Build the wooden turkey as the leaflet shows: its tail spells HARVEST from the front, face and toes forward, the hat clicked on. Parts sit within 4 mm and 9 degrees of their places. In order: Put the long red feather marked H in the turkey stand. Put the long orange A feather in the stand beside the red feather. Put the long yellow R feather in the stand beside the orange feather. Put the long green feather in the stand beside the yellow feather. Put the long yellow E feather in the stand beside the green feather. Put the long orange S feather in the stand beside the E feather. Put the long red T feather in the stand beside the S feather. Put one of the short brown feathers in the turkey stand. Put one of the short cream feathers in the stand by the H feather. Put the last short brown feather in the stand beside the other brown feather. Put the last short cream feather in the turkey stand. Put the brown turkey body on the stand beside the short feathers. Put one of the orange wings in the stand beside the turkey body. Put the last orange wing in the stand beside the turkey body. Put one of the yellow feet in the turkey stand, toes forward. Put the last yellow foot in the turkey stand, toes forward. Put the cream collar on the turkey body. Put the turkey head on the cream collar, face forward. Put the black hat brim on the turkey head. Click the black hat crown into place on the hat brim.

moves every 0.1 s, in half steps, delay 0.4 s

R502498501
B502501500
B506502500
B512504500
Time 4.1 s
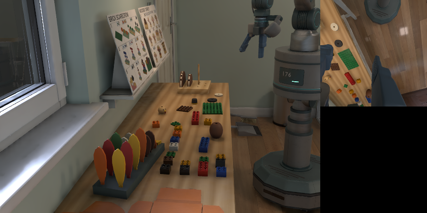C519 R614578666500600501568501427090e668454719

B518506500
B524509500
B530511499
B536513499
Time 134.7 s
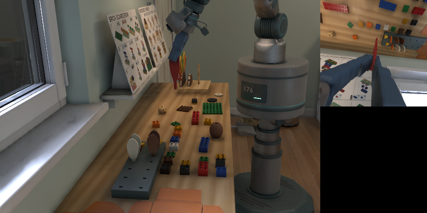C519 R508560582460592500470487406005e593458644

R523508612489516495500
R525508612489514495500
R526508610489514495500
R528508611490516494500
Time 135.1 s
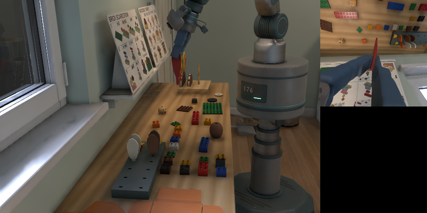C519 R512562606462593495460478411005e599450659

R529508609490516494500
R531506610487514494500
R534508610487514494500
R534508610490516494500
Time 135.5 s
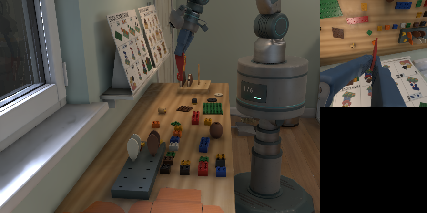C519 R517564629465593490450472418005e606445671

R535506608490516494500
R536506609490516494500
R536508609490514494500
R537508607491514492500
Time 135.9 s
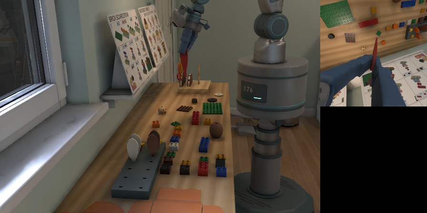C519 R523566652467593484440467427005e613443680

R537508607491516492500
R539508608491516492500
R542506608491514492500
R542506608489514491500
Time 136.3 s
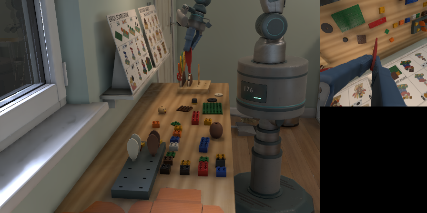C519 R530568675469593479431463437005e619442685

R543508606490514489500
R543508606492514490500
R543508606492514490500
R545506607490514489500
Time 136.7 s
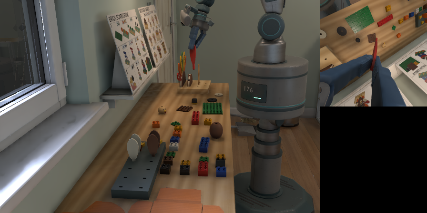C519 R538569697471592474423462448005e619442690

R545506607490514489500
R545506607490514489500
R543508606490514489500
R542508608491514488500
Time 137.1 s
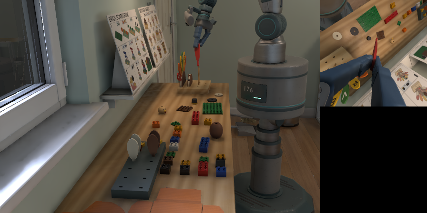C519 R547571719474592469416463460005e615443698

R539508608491514488500
R539508608491514488500
R537510607490514489500
R535510608490514489500
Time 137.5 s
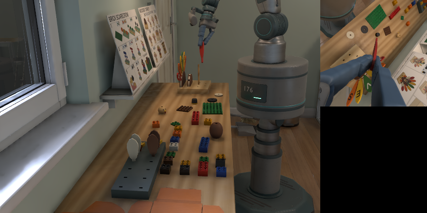C519 R555573741477591465410466472005e612447712

R532512609491514488500
R528512611491514488500
R525514612491514488500
R521514611491512488500
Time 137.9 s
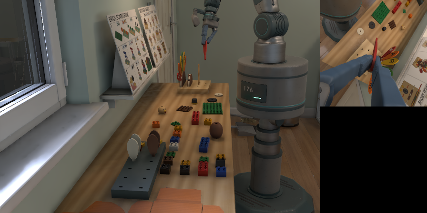C519 R563575764479589460406470484005e610453728

R515516610491512488500
R504520608491514488500
R495524605491514488500
R480526593493512489500
